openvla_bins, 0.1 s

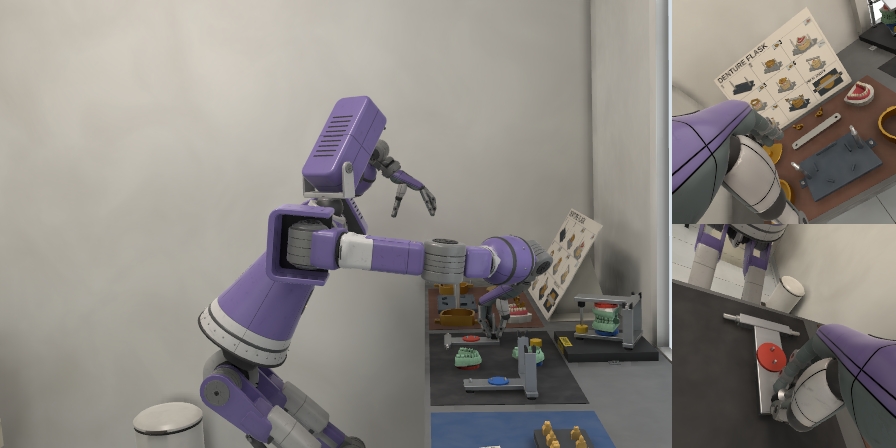R 403 275 1877, 6 99 12, -78 -2 62, 9, tips 15 37 123, 21 60 125, 4 60 125, -13 55 122. L 239 -34 2298, 6 99 12, -99 4 12, 96, tips 15 12 123, 21 -106 124, 4 -106 125, -13 -107 122. Base. Camera 558, -6 -99 -12

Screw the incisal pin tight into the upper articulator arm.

128 128 128 130 168 133 0 128 128 128 128 128 128 128 128 128 128 128 128 128 128 128 128 128 128 255 128 128 128 128 128 128 128 128 128 128 128 128 128 128 128
